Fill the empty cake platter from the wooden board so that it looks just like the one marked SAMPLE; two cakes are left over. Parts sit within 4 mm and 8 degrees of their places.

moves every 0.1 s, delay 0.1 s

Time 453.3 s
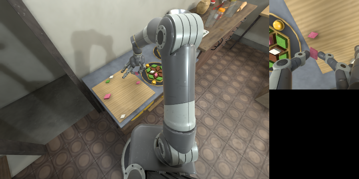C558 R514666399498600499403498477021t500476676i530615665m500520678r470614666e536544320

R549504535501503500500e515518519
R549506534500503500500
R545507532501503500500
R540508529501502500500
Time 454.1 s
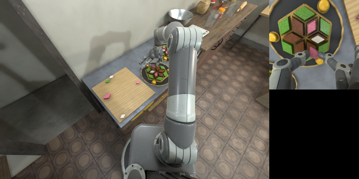C558 R549673423498600499401498484021t500476676i530614665m500520678r470614666e549561335

R500510500
R500506500
hold
R500500500
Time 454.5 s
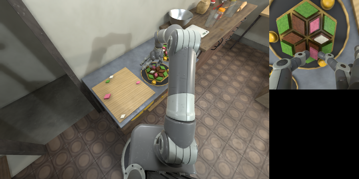C558 R549677423498600500401498484021t500476676i530614665m500520678r470614666e549562336

hold
hold
R499505500
R499510500
R499510499
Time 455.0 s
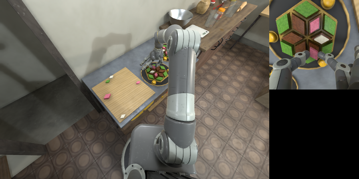C558 R549678423498600500401498484021t500476676i530614665m500520678r470614666e549563337

R500507499
R500504500
hold
hold
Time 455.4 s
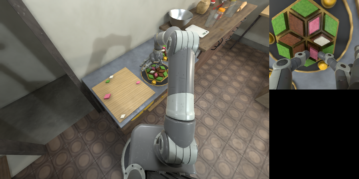C558 R549681423498600500401498484021t500476676i530614665m500520678r470614666e549564337

hold
Rt500501500m500499500
Rt500501500m500499500
Rt500498500m500501500
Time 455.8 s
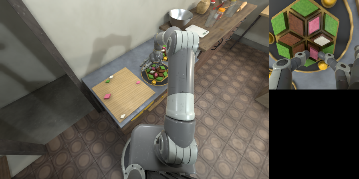C558 R549681423498600500401498484021t500476676i530614665m500521679r470614666e549564337

R501499500t500497500m500503500
R501494500t500497500
R499488500i500501500m500503500r500501499
R494480498i500505496r500506496
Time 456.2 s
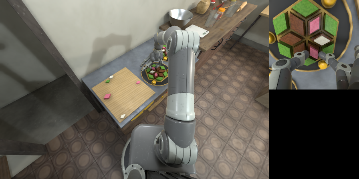C558 R549679423498600500401498484027t500473676i530615665m500523679r470614666e549563336

R487476496500501500500i500507494r500508494
R470479493499508500500i500505496r500508494
R453486489499516500500r500505496
R442492486500522499500i500505496r500503497
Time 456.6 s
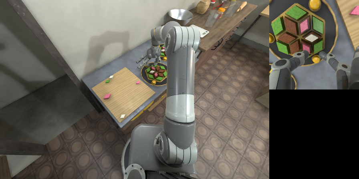C558 R536670420498600500400498496028t500473676i530619662m500525679r470622659e542557332

R439494485500527499500i500505495
R441497485500529500500
R443499486499529500500i500504496e463497490
R444501487499529500500i500503497e463500491
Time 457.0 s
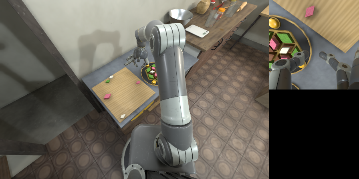C558 R510668414499600501408499539028t500473676i530620661m500525679r470624657e526554328

R445502487500529500500i500503497e466502491
R447503487500530501500e467504490
R446504487500530501500i500503497e466506490
R443505486500529500500i500503497e465509490
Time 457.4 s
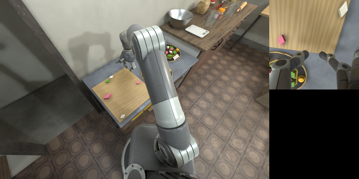C558 R485670409499600501435498576028t500473676i530618662m500525679r470624657e510556324

R442507485500528500500i500506494
R446507487500525500500i500507494
R453507489500520500500
R462508491501515500500i500504497
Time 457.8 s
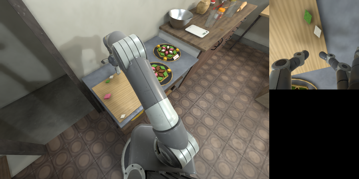C558 R461673404500600501469499595028t500473676i530622659m500525679r470624657e496562320

R472508493501510501500i500503497
R481505495500506501500
R490503497500503500500
R496502499
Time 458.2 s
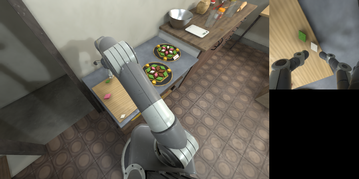C558 R452675401500600502480498598028t500473676i530625657m500525679r470624657e490565319

hold
R500500500500500501500
hold
R500501500t500497500m500503500
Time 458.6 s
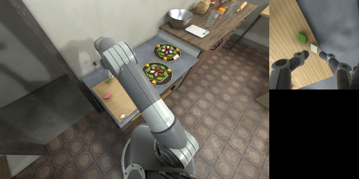C558 R452676401499600502480498598028t500473676i530625657m500525679r470624657e490565319

R500507500500499500500
R500514500
R499518500500499500500
R499517500
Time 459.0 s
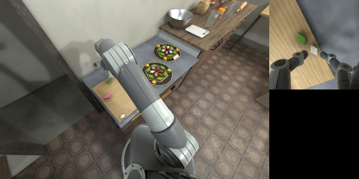C558 R451681401500600501479498598034t500470676i530625657m500527679r470624657e490568320

R500512500
R501508500
R501504500
R500501500
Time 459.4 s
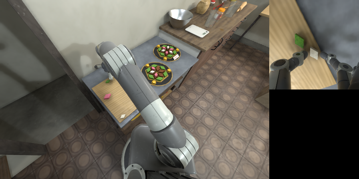C558 R451685401500600502479498598034t500470676i530625657m500527679r470624657e489570321

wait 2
Rt500505500m500494500
Rt500506500
Rt500506500m500494500
Rt500506500m500494500
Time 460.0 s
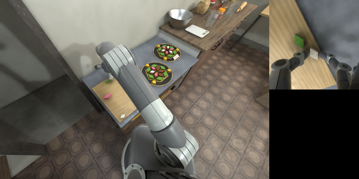C558 R451685401499600502479498598025t500474676i530625657m500523679r470624657e489570321

Rt500506500m500494500
Rt500502499m500497499
R500499500t500503498i500496504m500495497r500496503
R500495500i500493506r500493506
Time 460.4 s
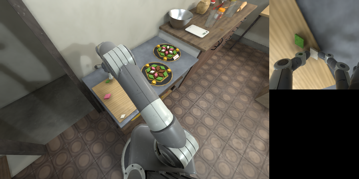C558 R451685401499600502479498598021t500477676i530625657m500521679r470623658e489570321

R501488500t500503499m500495498r500493506
R503480500r500494505
R508474502i500496503r500495504
R523473506500498500500i500496503m500496499
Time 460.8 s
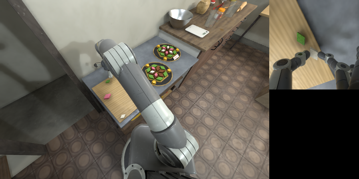C558 R453677402499600502479498598021t500476676i530618663m500520678r470616664e491565320

R540476509500496500500
R552482512499495500500
R557487513499494500500i500498501r500499501
R559491514499493499500
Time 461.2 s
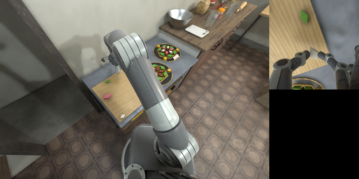C558 R474669406499600502471498596021t500477676i530614665m500520678r470614666e503557320

R560493514500493499500e525491507
R561496515500492500500r500501499e526493507
R561497514500491500500
R560498514500492499500
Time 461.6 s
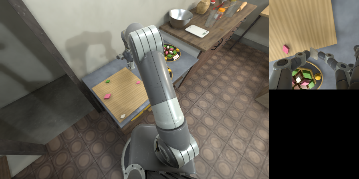C558 R501666412499600502459498591021t500477676i530613666m500520678r470614666e515553324

R560500514500492499500r500499500
R560501515500491500500
R560502515500492500500
R560504514500493500500
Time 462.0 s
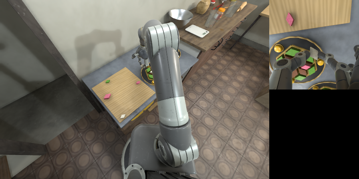C558 R528667418499600502447498585021t500477676i530613666m500520678r470613666e529554329

R559505514500493500500
R555507513500493499500
R549509511500495499500
R538510509501497500500
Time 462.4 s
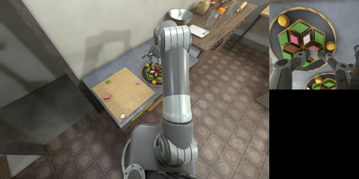C558 R553670424499600501439499579021t500477676i530613666m500520678r470613666e541560334

R529511507501497500500
R516513504
R505514501
R500510500
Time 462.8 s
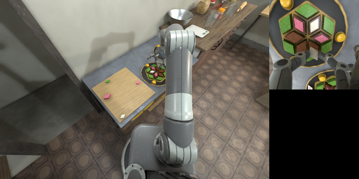C558 R561676426499600501437498577021t500477676i530613666m500520678r470613666e546564337

R500505499
R500502500
hold
hold
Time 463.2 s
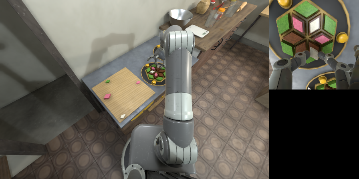C558 R561677426499600502437498577021t500477676i530613666m500520678r470613666e546564337

hold
R500505500
R500510500
R500510500
R500507499
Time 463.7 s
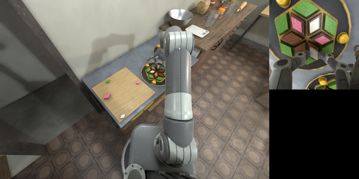C558 R561680426499600502437498578021t500477676i530613666m500520678r470613666e546566338

R500504499
hold
hold
hold
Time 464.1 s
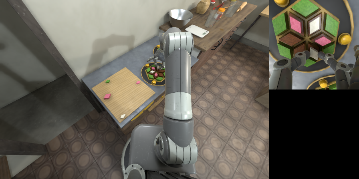C558 R561681426499600502437498578021t500477676i530613666m500520678r470613666e546566338

R500500500t500501500m500498500
Rt500501500m500499500
Rt500498500m500501500
R500498500t500497500m500503500
R500494500t500497500e496498499
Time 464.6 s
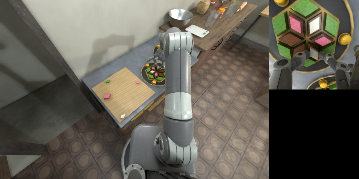C558 R561681426499600502437498578023t500475676i530613666m500522679r470613666e546566338

R500489499i500501500m500503500r500501500
R497482496i500506496r500506496
R493477490i500508494r500508494
R484480476499499500500i500508494r500508494
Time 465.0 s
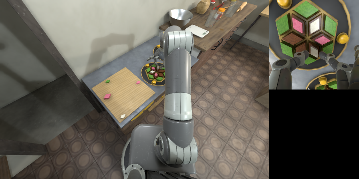C558 R560675424499600502437498578028t500473676i530617664m500525679r470616664e544561335

R475486463499497500500i500506495r500506495
R470490454500495500500
R467493450500494500500i500502498r500502498
R466496449499494500500
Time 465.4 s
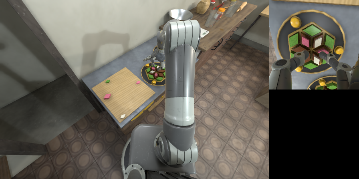C558 R548669407499600502433497574029t500473676i530623658m500525679r470623658e539545321

R466497449498493500500
R467498449499492500500
R467499449499492500500
R466501449499492500500
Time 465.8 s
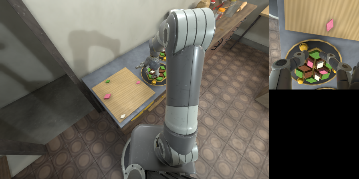C558 R533668385499600502425497566029t500473676i530624657m500525679r470624657e534534306

R466501449499491500500
R467501449499491500500
R467502449499492500500
R466503449499492500500
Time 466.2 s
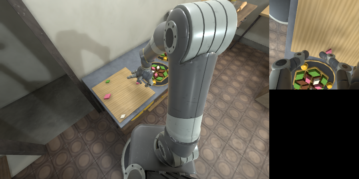C558 R518669362499600502417498555029t500473676i530624657m500525679r470624657e532527293

R467503450499491500500
R467504450499491500500
R467505449499492500500
R466505449499493500500
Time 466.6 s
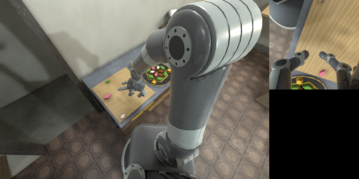C558 R502671340499600502410498544029t500473676i530624657m500525679r470625657e529524282

R467505450499493501500
R471506455499494501500
R475507462499496500500
R480506470499497500500
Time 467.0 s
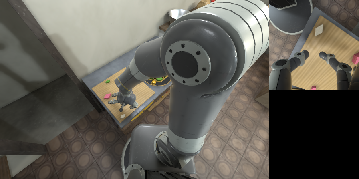C558 R488673319499600501406498535029t500473676i530624657m500525679r470625657e526523276

R485505477499497501500
R490504485
R494503491
hold
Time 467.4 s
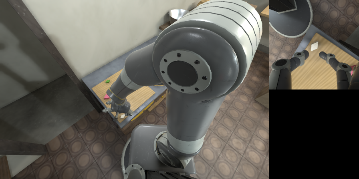C558 R482675310498600501405498532029t500473676i530624657m500525679r470625657e524523276

R500500499
hold
R500500500
R500501500t500497499m500503499
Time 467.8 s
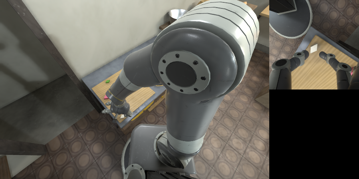C558 R481676309498600500405498532029t500473676i530624657m500525679r470625657e524523275

R500508500e491502503
R500515499500501500500t500498500m500502500
R500518499t500499500
R501517500
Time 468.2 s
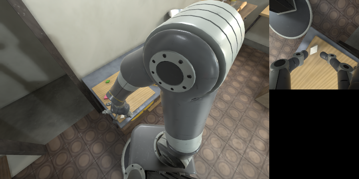C558 R481680309498600500405498532034t500471676i530624657m500527678r470625657e519525279

R501513500
R500508500
R500504500
R500501500
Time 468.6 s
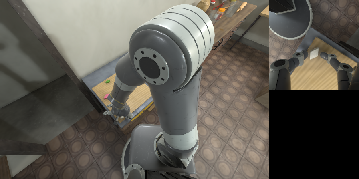C558 R482685309498600500405498533034t500471676i530624657m500527678r470625657e516527282

hold
hold
Rt500505500m500494500
hold
Rt500505500m500494500
